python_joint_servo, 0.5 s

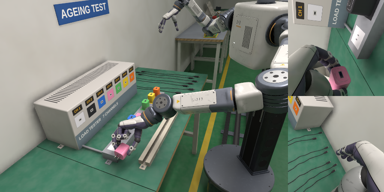R joints -27 67 69 123 84 -97 12, 356 -484 344, 0 0 -100, 100 0 0, 96, tips 15 -12 123, 21 106 124, 4 106 125, -13 107 122, -28 104 102. L joints 72 44 -90 74 31 -32 12, 751 319 101, 46 45 -76, -76 64 -8, 34, tips 15 -22 124, 24 -71 125, 7 -71 125, -10 -42 56, -22 -41 51. Torso joints 721. Base. Camera 725 856 608, -10 -87 -49, -99 16 -7
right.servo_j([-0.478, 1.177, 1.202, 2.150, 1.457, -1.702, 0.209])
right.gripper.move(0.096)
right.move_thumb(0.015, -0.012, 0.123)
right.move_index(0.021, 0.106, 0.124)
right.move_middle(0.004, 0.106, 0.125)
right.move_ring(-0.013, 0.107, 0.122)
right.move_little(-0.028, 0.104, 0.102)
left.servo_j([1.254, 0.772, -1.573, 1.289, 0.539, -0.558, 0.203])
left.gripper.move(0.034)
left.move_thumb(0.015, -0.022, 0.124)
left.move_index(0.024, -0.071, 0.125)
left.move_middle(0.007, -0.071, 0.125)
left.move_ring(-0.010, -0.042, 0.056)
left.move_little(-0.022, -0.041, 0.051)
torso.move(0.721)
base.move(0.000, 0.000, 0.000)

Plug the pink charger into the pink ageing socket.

left.servo_j([1.143, 0.756, -1.371, 1.446, 0.394, -0.768, 0.626])
left.gripper.move(0.020)
left.move_thumb(0.018, -0.051, 0.114)
left.move_index(0.022, -0.056, 0.121)
left.move_middle(0.006, -0.057, 0.120)
left.move_ring(-0.010, -0.044, 0.055)
left.move_little(-0.021, -0.041, 0.051)
